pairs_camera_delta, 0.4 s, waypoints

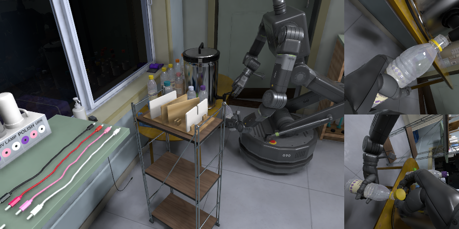R 423 -139 1645, -40 66 63, -42 49 -77, 23, tips 15 27 124, 23 66 125, 6 66 125, -10 43 56, -22 42 50. L 418 8 1760, 28 -44 86, 89 -21 -40, 33, tips 18 -20 125, 24 -78 128, 3 -57 120, -14 -61 120, -28 -92 108. Base. Camera 1278, -6 -86 -51

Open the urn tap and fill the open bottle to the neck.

R: position x=+0 y=+0 z=-1 rotation rx=-0.2 ry=+0.1 rz=-0.3 grip=-14 thumb thumb_x=+2 thumb_y=+17 thumb_z=-5 index index_x=-1 index_y=-9 index_z=-3 middle middle_x=+0 middle_y=-8 middle_z=-3 ring ring_x=+0 ring_y=-1 ring_z=+0 little little_x=+1 little_y=+0 little_z=+0 | L: position x=+0 y=+0 z=+0 rotation rx=-0.1 ry=+0.0 rz=+0.0 grip=-14 thumb thumb_x=+0 thumb_y=-8 thumb_z=-1 index index_x=-1 index_y=+2 index_z=+0 middle middle_x=+0 middle_y=+1 middle_z=+0 ring ring_x=+0 ring_y=+3 ring_z=-1 little little_x=+1 little_y=+1 little_z=+0 | base forward=+0 left=+0 turn_left=+0.0
